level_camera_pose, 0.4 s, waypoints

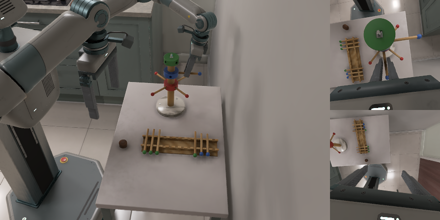R -171 599 675, 0 100 0, -30 0 -95, 128. L 98 861 1143, -24 97 2, 8 0 100, 16. Base. Camera 1082, 0 69 72, 100 0 0
R457650419500600500470500405128 L525715536476597502508500600016 B500500500

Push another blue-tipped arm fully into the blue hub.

R458650419 L525713536476597502508500600016 B501500500
